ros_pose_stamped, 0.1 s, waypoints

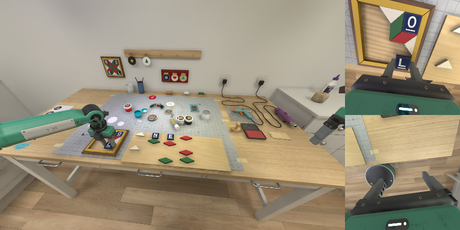R 408 -525 263, 0 0 -100, 0 -100 0, 110. L 535 369 49, 1 1 -100, -7 -100 -1, 41. Base. Camera 140 2 563, 79 3 -61, 3 -100 0
right_pose: {position: {x: 0.4081, y: -0.5248, z: 0.2626}, orientation: {x: 1.000, y: 0.000, z: -0.002, w: 0.002}}
right_gripper: {position: 0.1100}
left_pose: {position: {x: 0.5355, y: 0.3685, z: 0.0488}, orientation: {x: -0.999, y: 0.033, z: -0.003, w: 0.003}}
left_gripper: {position: 0.0409}
base: {forward: 0.0000, left: 0.0000, turn_left: 0.000}

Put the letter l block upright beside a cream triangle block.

right_pose: {position: {x: 0.4083, y: -0.5247, z: 0.2626}, orientation: {x: 1.000, y: 0.000, z: -0.001, w: 0.000}}
left_pose: {position: {x: 0.5354, y: 0.3678, z: 0.0386}, orientation: {x: -1.000, y: 0.030, z: -0.002, w: 0.000}}
left_gripper: {position: 0.0363}
base: {forward: -0.0001, left: 0.0002, turn_left: 0.000}
